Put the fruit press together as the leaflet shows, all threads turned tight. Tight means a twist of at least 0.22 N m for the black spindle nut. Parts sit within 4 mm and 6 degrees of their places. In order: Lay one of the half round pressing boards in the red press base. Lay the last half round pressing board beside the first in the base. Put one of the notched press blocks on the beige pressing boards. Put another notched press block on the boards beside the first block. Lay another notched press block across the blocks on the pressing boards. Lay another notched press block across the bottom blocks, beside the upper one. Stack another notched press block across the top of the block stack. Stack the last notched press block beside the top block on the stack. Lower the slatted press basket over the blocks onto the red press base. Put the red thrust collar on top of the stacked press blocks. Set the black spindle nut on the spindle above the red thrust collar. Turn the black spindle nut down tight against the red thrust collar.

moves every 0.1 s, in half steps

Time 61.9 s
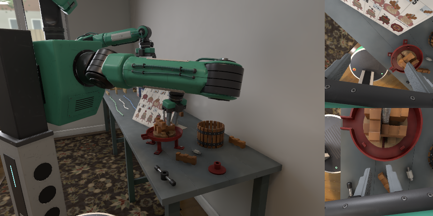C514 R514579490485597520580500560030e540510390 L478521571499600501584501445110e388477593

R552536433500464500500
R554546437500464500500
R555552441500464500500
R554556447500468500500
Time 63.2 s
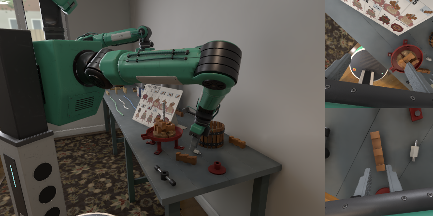C514 R536600468478597513552500586030e535501381 L478521572499600501584501445110e388477593

R498518502500500500515
R497538504
R497554504
R498558502500500498500
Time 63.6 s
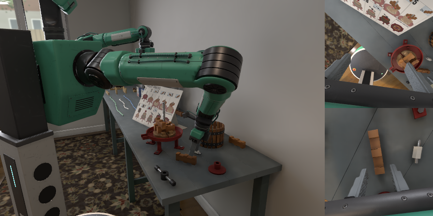C514 R536607469477597513552500586045e537505384 L478521572499600501584501445110e388477593

R496550499
R496536499
R498518500
hold
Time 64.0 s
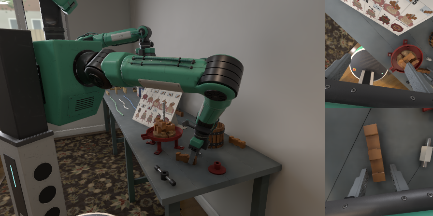C514 R536616469478597513552500586045e538510386 L478521572499600501584501445110e388477593

hold
hold
R498496500500500500460
R498496500500500500460
R498498500500500500465
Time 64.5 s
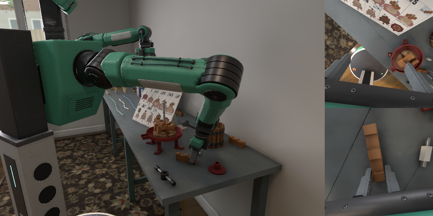C514 R536616469478597513552500586022e538510386 L478521572499600501584501445110e388477593

hold
hold
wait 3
R498476500
R498452500
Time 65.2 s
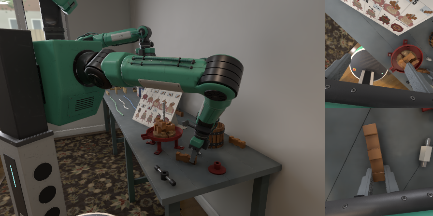C514 R536614469478597513552500586022e538509386 L478521572499600501584501445110e388477593

R498432502500502498500
R495426503500504500500
R495426518500510500500
R493428533500518500500
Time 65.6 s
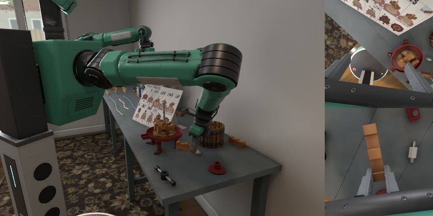C514 R536599471479597514555500584022e536502382 L478521572499600501584501445110e388477593

R491424547500524500500
R490416555500530500500
R485414560500532500500
R478420566500534502500
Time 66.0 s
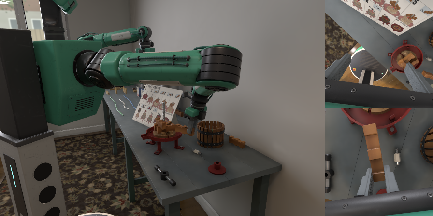C514 R534582482483597518571500570022e537503383 L478521572499600501584501445110e388477593

R471434571500536502500
R463448573502536500500
R450466578502536500500e531548565
R442482576500534500500e532550582
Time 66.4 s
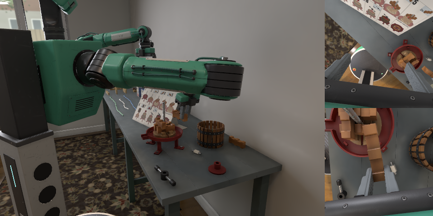C514 R526571498487597522587500549022e542512394 L478521572499600501584501445110e388477593

R441498570500526500500e528552585
R445508559502518500500
R457510542502510500500
R470508524
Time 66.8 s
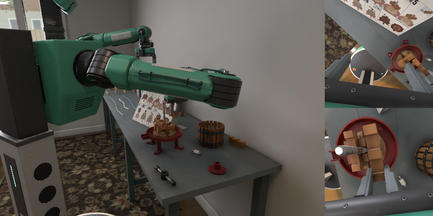C514 R516572511491597524593500536022e547522409 L478521572499600501584501445110e388477593

R484504510
R493500503
hold
hold
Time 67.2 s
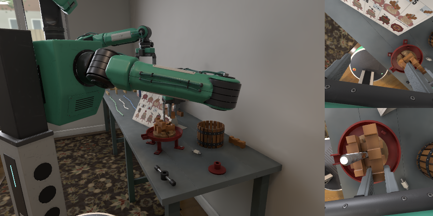C514 R514573513491597524593500535022e547524411 L478521572499600501584501445110e388477593

R490514497
R483532493
R485540494
R490538497
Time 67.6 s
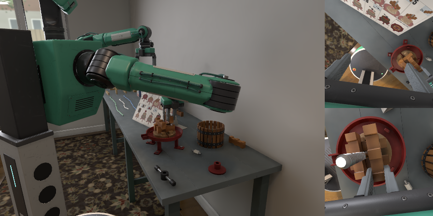C514 R512580512491597524593500536022e547525411 L478521572499600501584501445110e388477593

R494530499
R496522499
R496516499
R498514498498500500500
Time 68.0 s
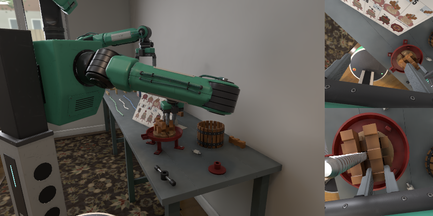C514 R512585512491597524593500536022e546527411 L478521572499600501584501445110e388477593

R498508498
R498502500
hold
hold
R498500500500500500510
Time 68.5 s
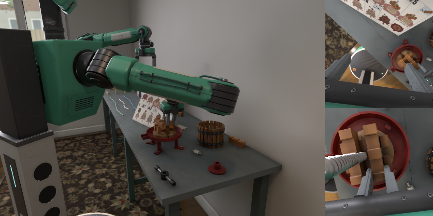C514 R512586512491597524593500536022e546528411 L478521572499600501584501445110e388477593

R498500500500500500508
hold
hold
hold
hold
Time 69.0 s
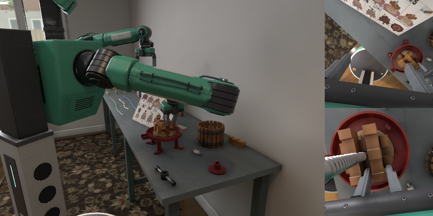C514 R512586512490597524593500536030e546528411 L478521572499600501584501445110e388477593

R498474498
R499450496
R501440494
R503446494500502500500
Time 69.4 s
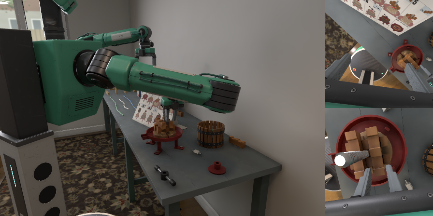C514 R512578511491597524593500536030e546525410 L478521572499600501584501445110e388477593

R516462498500508500500
R532480501498514500500
R550490501496522499500
R563496501496530497500
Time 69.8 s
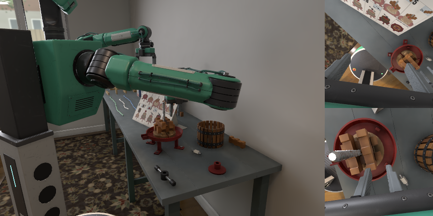C514 R519573511493597523597501526030e547523409 L478521572499600501584501445110e388477593

R573498501496534497500
R579500499496536499500
R581502500496538499500
R579504501496538499500
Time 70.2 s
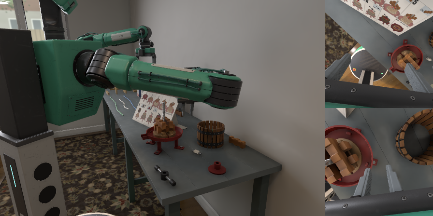C514 R536573511499598522600501499030e546521407 L478521572499600501584501445110e388477593

R579504501496536499500
R579506501496536499500
R577510499496536499500
R577512499496536499500
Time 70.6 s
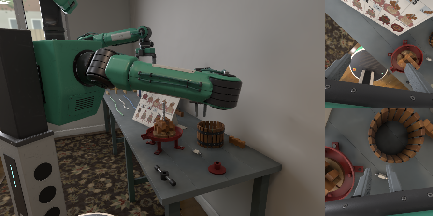C514 R554575511504598518596501472030e547522409 L478521572499600501584501445110e388477593

R577512499496538499500e505504521
R575514499496538499500
R575516499498536500500
R575518499498536500500
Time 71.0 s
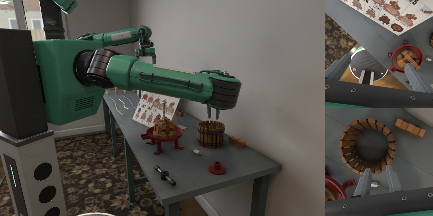C514 R571579511508599514585501447030e547523412 L478521572499600501584501445110e388477593

R575520499496538499500
R573522499496536501500
R571524500498534502500
R566526502498534500500
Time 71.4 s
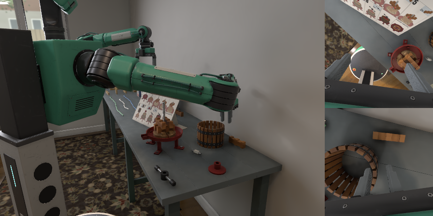C514 R587584511509599509567500426030e548527419 L478521572499600501584501445110e388477593

R560536507498532500500
R551544514500528500500
R536542515500522498500
R524532514500516498500
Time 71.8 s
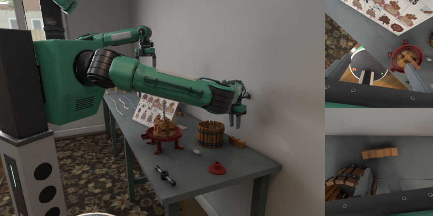C514 R599593513510599506550500413030e548532428 L478521572499600501584501445110e388477593

R511516508500508498500
hold
hold
hold
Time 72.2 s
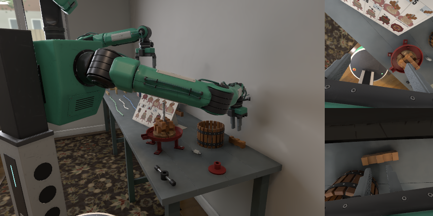C514 R601595514511599506547500412030e548533430 L478521572499600501584501445110e388477593

hold
hold
R502504500500500500540
R506512499500500500540
R506520499500500500540
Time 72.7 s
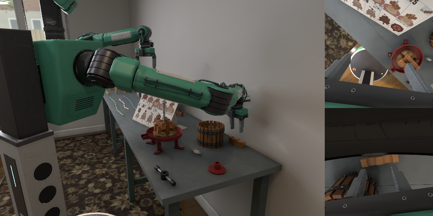C514 R602598514511599506547500412061e548534431 L478521572499600501584501445110e388477593

R506522499502500498540
R502522500502500498540
R500520498e500504512
R498522500
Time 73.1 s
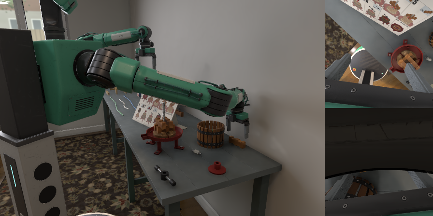C514 R603603514511599506547500412110e548535432 L478521572499600501584501445110e388477593

R498524500
R496528499
R498526500
R496524499
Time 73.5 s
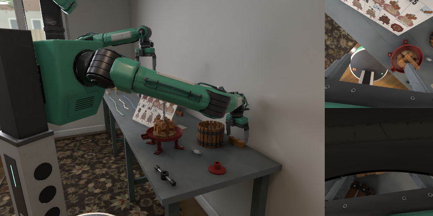C514 R603609514511599506547500412110e547537433 L478521572499600501584501445110e388477593

R496522497
R498518498
R498512500
hold
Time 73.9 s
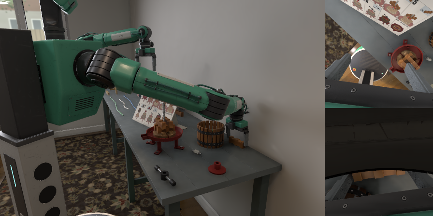C514 R603613514511599506547500412110e546539434 L478521572499600501584501445110e388477593

hold
hold
hold
R498498500500500500460
R498498500500500500460
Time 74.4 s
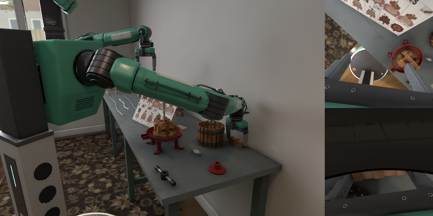C514 R603613514511599506547500412105e546539434 L478521572499600501584501445110e388477593

R496496499500500500460
R496496499500500500490
R498496498500500500490
R498496500500500500490
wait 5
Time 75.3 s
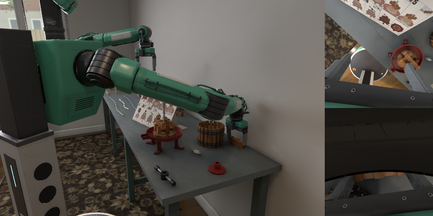C514 R603613514511599506547501412097e546539435 L478521572499600501584501445110e388477593

R498472498
R496444497
R490414499
R484398498
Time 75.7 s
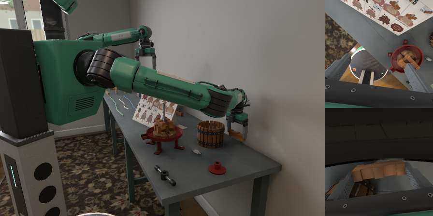C514 R602600514511599507547501412097e547536432 L478521572499600501584501445110e388477593

R482388497
R480388497e510460487
R474396496500496500500e508464487
R464412497500490500500e506470487
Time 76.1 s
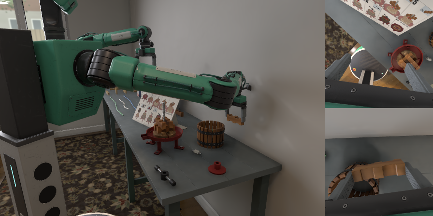C514 R597578513511599507549500413097e549527427 L478521572499600501584501445110e388477593

R446434498500480500500
R430454498500470500500
R420468496500464500500
R413474497500460500500
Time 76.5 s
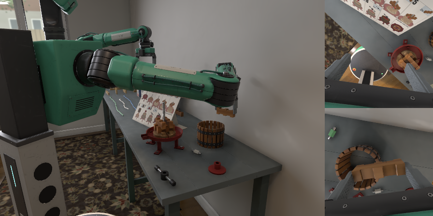C514 R582569513510599509567500426097e549523420 L478521572499600501584501445110e388477593

R411476497500460502500
R410476497498460502500
R410478497498460502500
R411480497500462502500
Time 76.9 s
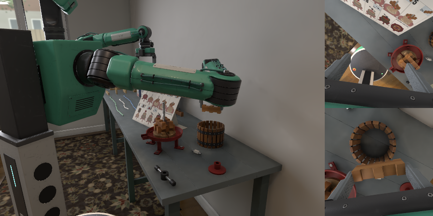C514 R563565513507599511586500449097e549521416 L478521572499600501584501445110e388477593

R411482497500462500500
R410484497500460500500
R410484497500460502500
R410484497500460502500
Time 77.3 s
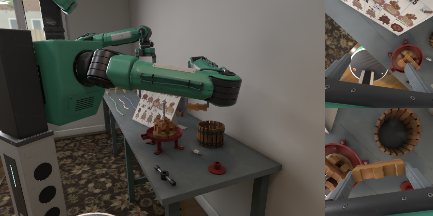C514 R547562512504599512596500473097e548521414 L478521572499600501584501445110e388477593

R410486497500460500500e503496510
R410488497500462500500
R408490496500462502500
R408492496500462502500
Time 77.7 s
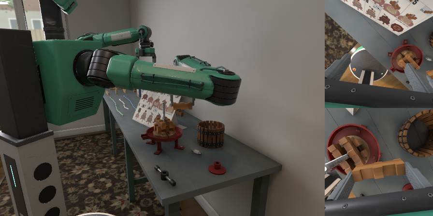C514 R525560512499599512600500505097e549521416 L478521572499600501584501445110e388477593

R414494495500462500500
R424496497500466500500
R438504497500474500500
R452512497500480500500
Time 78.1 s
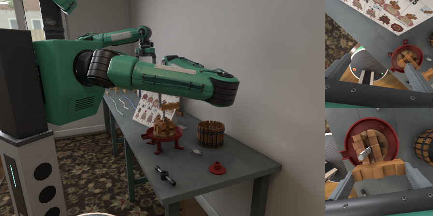C514 R511560511497599512596499528097e549523421 L478521572499600501584501445110e388477593

R466522497500482502500
R476524497500486502500
R486516498
hold
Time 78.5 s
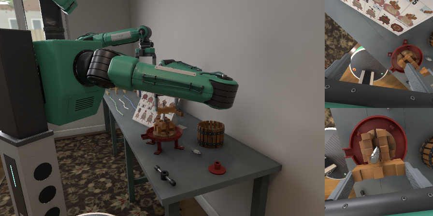C514 R507565511495599511594501535097e549526423 L478521572499600501584501445110e388477593

hold
hold
R493516503500500498500
R491534509
R493542509
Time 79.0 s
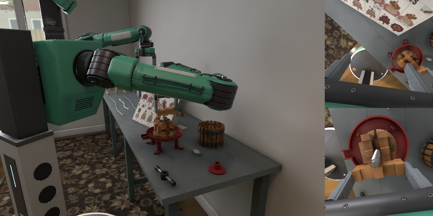C514 R506569512496599511594500535097e549528424 L478521572499600501584501445110e388477593

R495540507
R496532501
R496522499
R498516500502500498500
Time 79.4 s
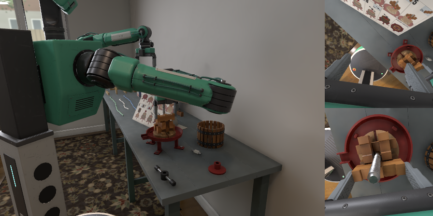C514 R506576513496599511594500535097e548530424 L478521572499600501584501445110e388477593

R498514500
R498508498
hold
hold
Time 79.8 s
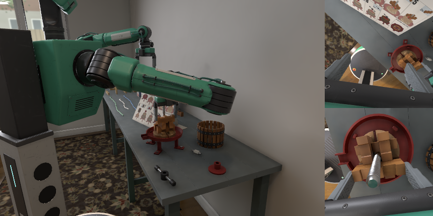C514 R506578513496599512594499535097e548531423 L478521572499600501584501445110e388477593

R498500500500500500513
hold
hold
R496498499
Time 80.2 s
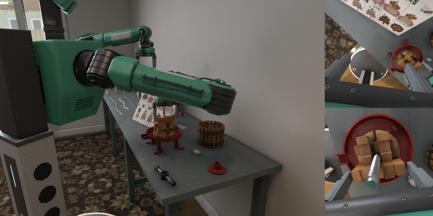C514 R506578513496599512594500535110e548531423 L478521572499600501584501445110e388477593

hold
hold
hold
R498474498
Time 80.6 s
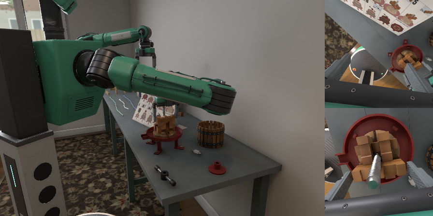C514 R506578513496599512594500535110e548531423 L478521572499600501584501445110e388477593

R498448498
R501434496
R501434494
R509438483496500499500
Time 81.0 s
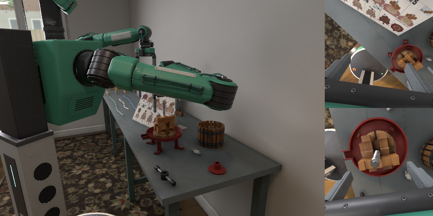C514 R506564512496599512594499535110e549527423 L478521572499600501584501445110e388477593

R518442472
R528434458494500497500e501458468
R536424445492500497500
R544424436492498497500
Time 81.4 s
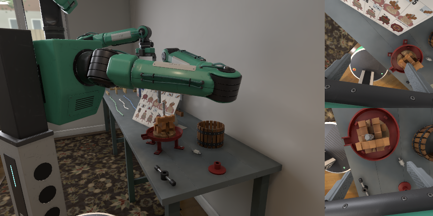C514 R513550502497600508593500535110e549518416 L478521572499600501584501445110e388477593

R549434426492500497500
R554450419490500497500
R558470411490500497500
R558490411492500497500
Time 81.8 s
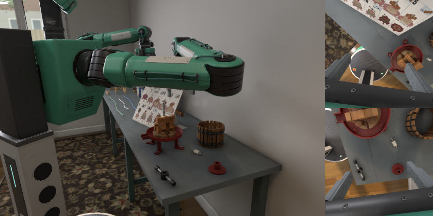C514 R526541484499600502593500536110e544509397 L478521572499600501584501445110e388477593

R553502415
R542506431
R530508450498500500500
R516504474
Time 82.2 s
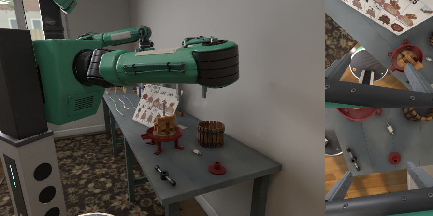C514 R534543470499600500593500536110e534500379 L478521571499600501584501445110e388477593

hold
hold
hold
hold
hold
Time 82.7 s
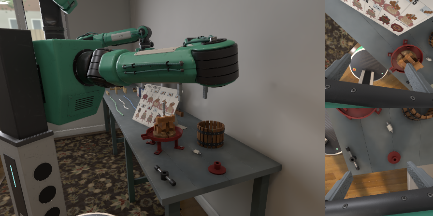C514 R535543470500600500593500536110e533499378 L478521572499600501584501445110e388477593

R496498499
hold
hold
R496498499
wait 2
R496494499 L496494499
R496482499e503492505 L496480499e504486499
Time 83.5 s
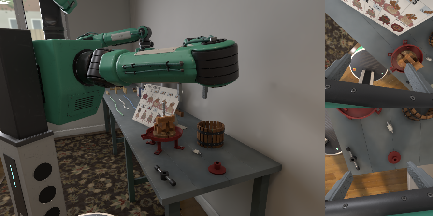C514 R534543470500600500593500536110e533499378 L478521572499600501584501445110e388477593

R498464500e503474505 L496464499e504468499
R498450500e503460505 L496450497e504456499
R496444497e503458505 L496446497e505454497
R496450499e503460505 L496452499e505458497
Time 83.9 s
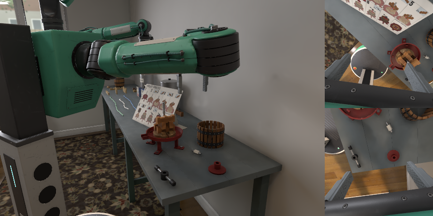C514 R534533470500600500593500536110e533492378 L478511571499600501584501445110e388468593

R498460500e503464505 L498460500e504464499
R498464500e502462502 L498462500e504464501
R498470500e502460502 L498472500e504468503
L496488499
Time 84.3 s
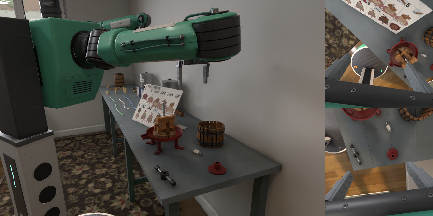C514 R534526470500600500593500536110e533483378 L478503572499600501584501445110e388460593

hold
hold
hold
hold
